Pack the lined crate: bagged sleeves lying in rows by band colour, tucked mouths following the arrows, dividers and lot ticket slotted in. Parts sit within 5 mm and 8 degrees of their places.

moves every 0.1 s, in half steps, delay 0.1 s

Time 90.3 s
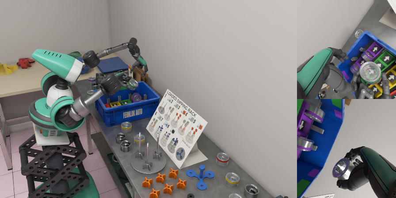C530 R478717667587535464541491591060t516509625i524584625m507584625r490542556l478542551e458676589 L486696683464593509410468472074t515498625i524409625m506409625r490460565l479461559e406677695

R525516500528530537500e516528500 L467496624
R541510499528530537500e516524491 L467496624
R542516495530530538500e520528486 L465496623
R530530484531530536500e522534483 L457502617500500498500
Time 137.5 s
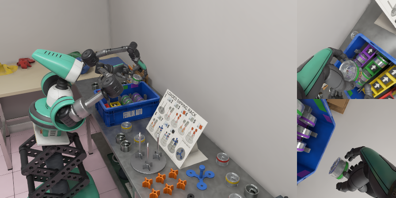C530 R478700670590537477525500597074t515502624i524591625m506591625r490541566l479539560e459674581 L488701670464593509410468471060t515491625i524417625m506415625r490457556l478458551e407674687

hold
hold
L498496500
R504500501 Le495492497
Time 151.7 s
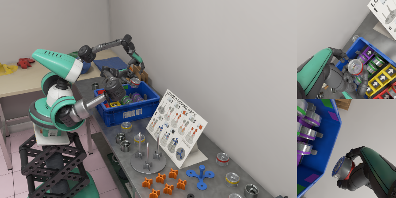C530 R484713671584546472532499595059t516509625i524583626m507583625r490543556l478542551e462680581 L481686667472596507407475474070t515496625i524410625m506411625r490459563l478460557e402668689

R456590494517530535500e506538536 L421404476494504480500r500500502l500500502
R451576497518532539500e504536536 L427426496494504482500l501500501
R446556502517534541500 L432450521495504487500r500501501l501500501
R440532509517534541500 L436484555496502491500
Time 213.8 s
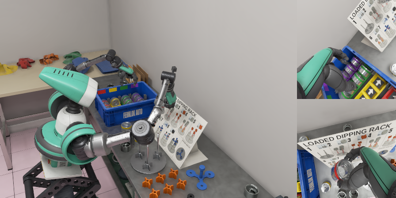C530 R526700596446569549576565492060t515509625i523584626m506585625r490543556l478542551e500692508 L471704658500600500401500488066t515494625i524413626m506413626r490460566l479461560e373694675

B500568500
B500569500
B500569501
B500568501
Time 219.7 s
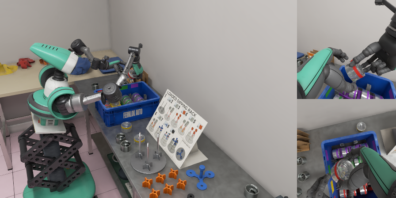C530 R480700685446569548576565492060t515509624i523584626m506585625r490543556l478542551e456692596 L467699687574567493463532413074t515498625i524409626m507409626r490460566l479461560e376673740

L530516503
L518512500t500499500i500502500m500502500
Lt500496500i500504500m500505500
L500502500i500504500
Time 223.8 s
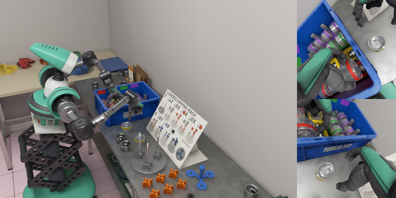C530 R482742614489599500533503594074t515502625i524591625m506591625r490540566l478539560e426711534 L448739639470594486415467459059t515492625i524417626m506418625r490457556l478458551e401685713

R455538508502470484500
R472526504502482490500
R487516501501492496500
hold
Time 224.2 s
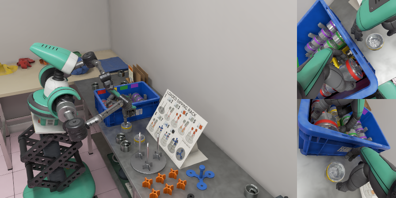C530 R474749615500600500515500599074t515502625i524591625m506591625r490540566l478539560e419710530 L448741638470594486415466460059t515492625i524417626m506418625r490457556l478458551e402687712

hold
R500500500500500500500
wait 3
L500496500
L500494500
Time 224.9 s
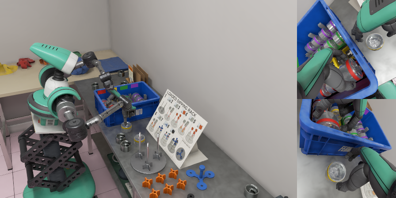C530 R474750615500600500515500599074t515502625i524591625m506591625r490540566l478539560e418710530 L448741638470594486415466459059t515492625i524417626m506418625r490457556l478458551e402687712

hold
hold
hold
R494514501 L498518502
R488532499 L498540502
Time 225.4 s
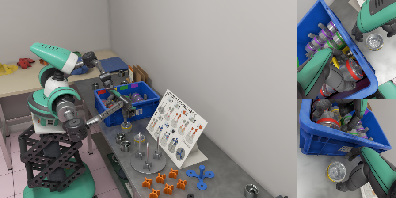C530 R474750615500600500515500599074t515502625i524591625m506591625r490540566l478539560e418710530 L448741638470594486415466459059t515492625i524417626m506418625r490457556l478458551e402687712

R488544499 L499558496
R494542499 L500562492
R496530499 L499552494e513538497
Rt500502500i500497500m500497500 L502532498t503472496i498514498m500514497e509538504
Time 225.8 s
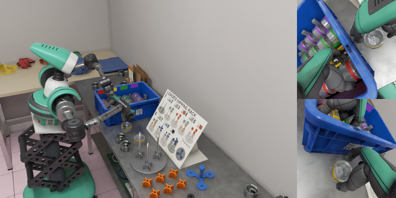C530 R472759615500600500515500599074t515502625i524591625m506591625r490540566l478539560e417710529 L448753637469594486415466460059t515492625i524417626m506418625r490457556l478458551e404694712

Rt500504500i500495500m500495500 L502512502t501491500i499505500m500505500e503518505
Rt500504500i500495500m500495500e500506498 L500502502t500501500i500499500m500499500
R500500500t500504500i500495500m500495500 L500498500500500500500i501499500m500499500
Rt500504500i500495500m500499500 L500498500t499501500i501498500m500498500
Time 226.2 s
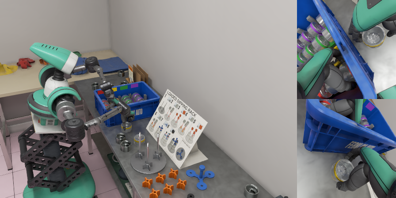C530 R472760615500600500515500599066t515505625i524586625m506587625r490540566l478539560e417711529 L448756638470594485415466460062t515494625i523417626m506417626r490457556l478458551e405696712

R500500500t500504500i500495500m500501500 Lt500502500i500497500m500498500
Rt500500499i500499500m500499500 Lt500503500i500497500m500497500
Rt500507500i500497500m500496499r500500499l501500499 Lt500502500m500497500r500501502l500501502
Rt501515500i499493500m500492499r500500497l501500497 Lt500500499r500502506l500501503
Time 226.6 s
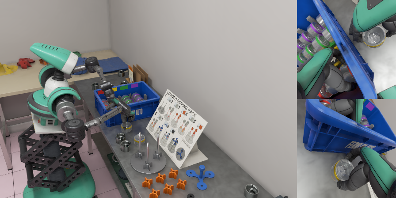C530 R472760615500600500515500599064t515507624i524584625m506587625r490540566l478539560e417711529 L448756638469594485415466460066t515495625i524414626m506415626r490457556l478458551e405696712

Rt501520499i499491500m500491499 Lt500498500r500501505
Rm500491499r500500497 L500498500r500501503l501501505
R500490500t501519498i499489499m500489498r500500497l501500498 L502490500r500502504
R500478500l501500498 L503478503l501501504
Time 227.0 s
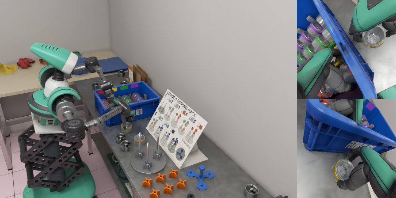C530 R472760615500600500515500599060t515509625i524584626m506585625r490540562l479539557e417711529 L448756638469594485415466460067t515494625i524413626m506413626r490459561l478460556e405696712

R505454503500506502500r500500497l500500498 L508456512499496494500r500501503l500500502
R511434507498514508500r500501497l500500498 L510436527499492487500t500503500i500496500m500496500r500500502
R520412511499526514500 L514422546497486477500l500500501
R527402515497536520500t501520498r500501498l500501498 L519414562495480466500t500503500r500499501e463452555
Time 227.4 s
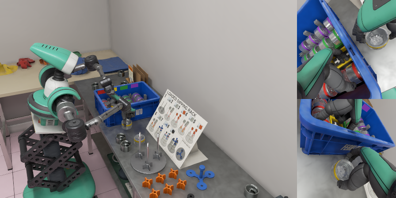C530 R474750616496600500521501598060t515509625i524583625m506584625r490540559l479539554e420711530 L451746641476596484415471457070t515495625i524411626m506411626r490461565l478460559e402691717

R535396518497544522500 L522410575495474458500
R537396519496548526500 L521408579496472456500
R533402524496548528500r500501499l500501498 L520416581496470456500
R531408534496548526500 L520414581496470454500
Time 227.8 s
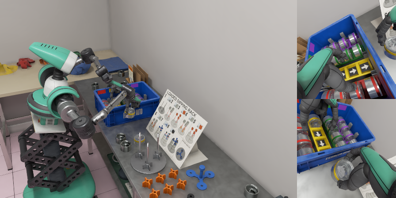C530 R479732619481598501546508588060t515509625i524583625m506584625r490541557l478540552e429710536 L456730654504598479418491444073t515497625i524409626m506409626r490460566l479461560e394684727

R522424554496550526500 L518416580497470452500e449472542
R509440576496550526500m500490499r499501499l500501500e563486574 L515420577497470452500e451474536
R497456600496548526500e559478581 L512428571496470454500e458482529
R490464615496548526500e552472586 L512432564496472454500e466486523
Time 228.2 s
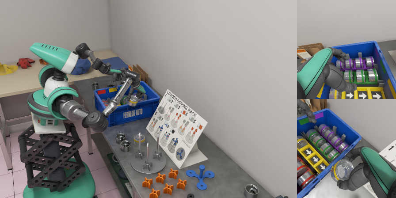C530 R484716629463593509571522567060t515509625i524583625m506584625r490542557l478541551e443709549 L462712671541589480433515427074t515498625i524409626m506409626r490460566l479461560e384679737

R487476620496548528500e547474591 L510446556497474458500e476490515
R487474618498550526500 L508454545496476462500
R487472610498550526500 L505468530497482470500
R489472602498550526500 L504480519498488481500
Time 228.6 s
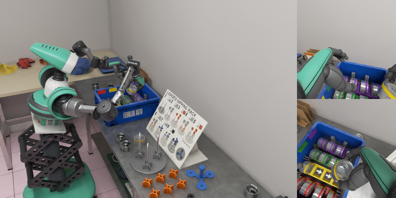C530 R482710654451584522584539539060t514509625i524583625m506584626r490542556l478542551e453703568 L466699683569571488455529415074t515498625i524409626m506409626r490460566l479461560e378676741

R491470594498550526500 L502490509500494490500
R492470586496548526500
R492472572497542524500 L498500500
R493476558497536520500
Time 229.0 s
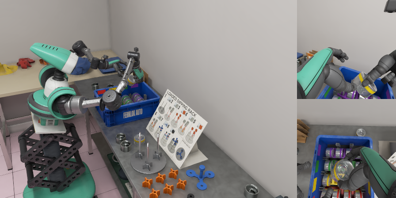C530 R481704675446575538583556508060t514509624i524583625m506584626r489542556l478542551e457697587 L467697686576564491463532413074t515498625i524409626m506409626r490460566l479461560e378676741

R495482538499526512500e495480538
R497488522501514506500e496484519
R498492508501506504500t503519498
hold
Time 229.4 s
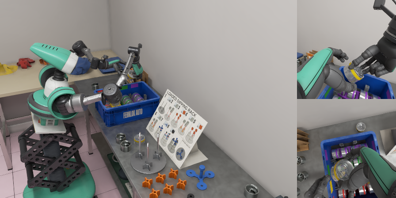C530 R480700685447570548576564492060t514509624i524583625m506584626r489542556l478542551e456693596 L467697686576564491463532413074t515498625i524409626m506409626r490460566l479461560e378676741

R500498498
hold
hold
hold
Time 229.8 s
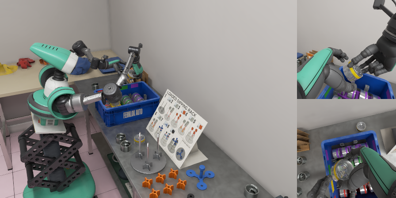C530 R480700685446569548576565492060t516509625i524583625m506584626r489542556l478542551e456692597 L467697686576564491463532413074t515498625i524409626m506409626r490460566l479461560e378676741

hold
L498500500
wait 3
L507504504
L517510508
L528520511500498500500
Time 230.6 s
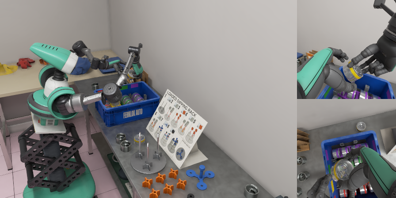C530 R480700685446569548576565492060t516509625i524583625m506584626r489542556l478542551e456693597 L468698687576565491463532413074t515498625i524409626m506409626r490460566l479461560e378677741

L532522512
Rt500519498 L527520506500500500500
L516512502t500499500i500502500m500502500
Lt500497500i500504500m500505500
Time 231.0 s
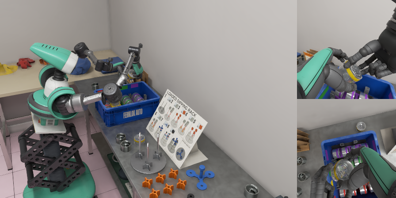C530 R480700685446569548576565492060t515509624i524583625m506584626r489542556l478542551e456693597 L474702688576565492463532413073t515498625i524409626m506409626r490460566l479461560e381680741

L500500498
Lt500496500i500504500m500505500
Lt500497500i500504500m500505500
Lt500497500i500504500m500505500
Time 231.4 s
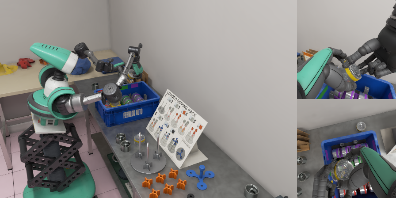C530 R480700685446569548576565492060t514509624i524583625m506585626r489542556l478542551e456693597 L474702688576565492463532413064t515494625i524415626m506415626r490460566l479461560e381680740

Lt500501500i500504500m500500499
Lt500494500i500502500m500503499
Rt503519498m500489498 L498498500t501480499i499508500m500510498r500500498l500500498
Lt502467495i499514498m500516496r500500497
R498500500t502514499i499492499m500492498 Lt502465494i498517498m500517496l501500497
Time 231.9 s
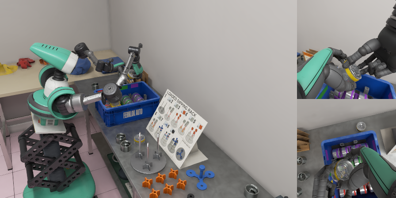C530 R480700685446569548576565492060t514509624i524583625m506585626r489542556l478542551e456693597 L474702688576565492463532413061t515492625i524416626m506417625r490460565l478461559e381680740

Rt500505500i500497500m500497500 Lt502464493i499518498m499519496r500500497
Rt499500500i500501500m500501500 Lr500500497l501499498
Rt500499500i500501500m500501500 Li499518498l501500498
Rt500498500i500502500m500502500 Lr500500497l500500498
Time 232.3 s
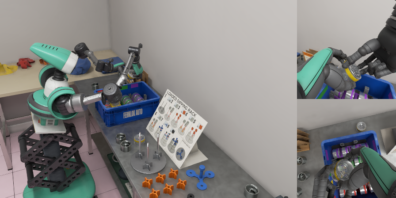C530 R480700685446569548576565492063t514508624i524585625m506586626r489542556l478542551e456693597 L474703688576565492463532413059t514492625i524417626m506417625r490460561l479460555e381680740

Rt500498500i500502500m500502500
Rt500496500i500504500m500504500 Lt504464493r500499497l500500498
Rt500497500i500503500m500503500
R500498498m500501500r500499502l500499501 Ll500499498
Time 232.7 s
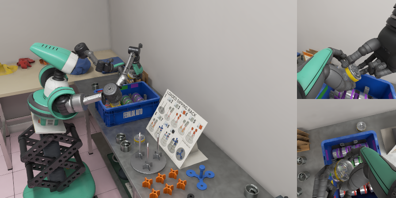C530 R480700685446569548576565492069t514505624i524588625m506589626r490542556l478542551e456693597 L474703688576565492463532413059t514492625i524418626m506417625r491459558l479460553e381680740

R505494495500500498500t501500500r500500504l501498503 Lr499499498
R513494489499500496500r500499503l501498506 L496498499
R530500476495496493500r500499506l500499504 L493502496501502504500e494492501
R547512464491492488500t500498500i500502500m500502500l500500502 L489510493504506511500r500498499l500499499
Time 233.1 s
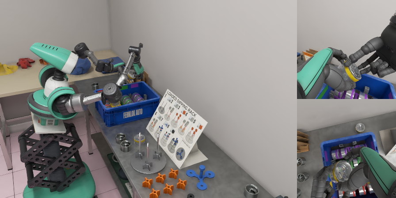C530 R483700682447571547578563492071t515504624i524589625m506590626r490541561l478540556e456692596 L474703688575566492462532413059t514492625i524418626m506417625r490458556l478459552e381679740

R566530456488490479500t500498500r500499505l500500502 L481522485508514520500
R580544455486486472500r500500502 L472538479512520527500
R592550464482484469500r500500502 L463556473514526536500
R601548478481484467500l501500501 L462568471517528541500e499504504
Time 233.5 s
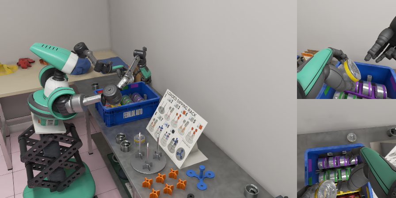C530 R500708673457584534588548494074t514502624i524591625m506592626r490540565l478540558e456694594 L468712684560579489446530422059t514492625i524418626m506418625r490457556l478458551e380680742

R609546492481484467500l501500501 L460576470517530543500e505504497
R613542501481484467500 L462580471517530543500e510506494
R614540506481484465500l500500501 L464580471516530545500
R611542509481482465500 L465576473516528545500
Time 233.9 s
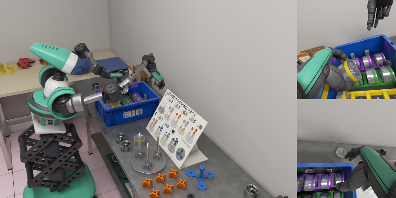C530 R521717671472594520596529499074t515502624i524591625m506592626r490541566l479540559e456694602 L460728679534594490425520437059t515492625i524417626m506418625r490457556l478458551e381681742

R596554512483484467500l500499501 L469570474517526541500
R575568515484486470500 L472566477514524536500
R547586519487490475500 L479554483510518527500e517508488
R522598521492492480500l501500500 L486540489507512516500e512508492
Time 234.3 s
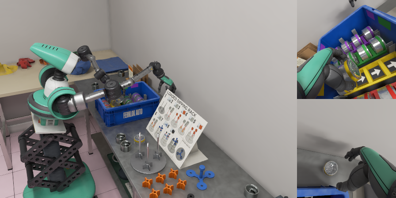C530 R541732673492600504599507508074t515502624i524591625m506592626r490540566l478539560e454700617 L452744674503600498411502455059t515492625i524417626m506418625r490457556l478458551e387685738

R503594521495492485500 L493520494505506507500e508504494
R496576516496494491500e509530479 L496510499
R496548509497498495500
R497522505
